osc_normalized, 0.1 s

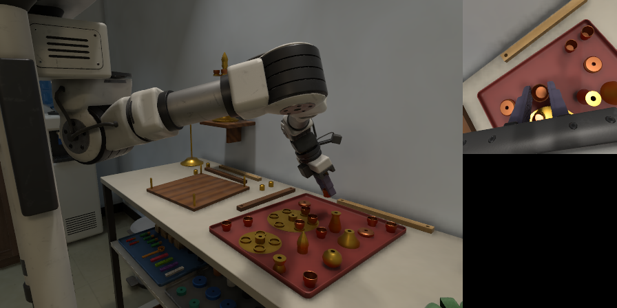R 820 -134 91, 46 -21 -86, -42 -91 0, 27. Base. Camera 81 -573 387, 63 75 -22, 77 -64 -1

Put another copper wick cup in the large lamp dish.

[-0.111, 0.130, -0.034, 0.000, 0.000, 0.000, 0.73, 0.000, 0.000, 0.000]
